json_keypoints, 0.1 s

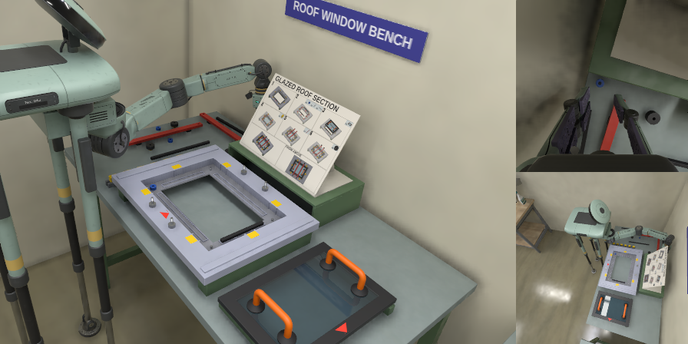R 894 -27 109, 4 -16 -99, -97 -26 1, 40. Base. Camera -259 -1284 953, 57 63 -53, 77 -63 8
{"arm": {"points": [889.8, -7.8, 227.8, 923.1, -19.4, 109.3, 865.5, -35.0, 109.6]}, "base": [0.0, 0.0, 0.000]}

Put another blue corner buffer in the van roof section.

{"arm": {"points": [892.2, -7.5, 203.6, 926.2, -19.2, 85.3, 868.5, -34.7, 85.4]}, "base": [-0.3, 0.0, 0.000]}
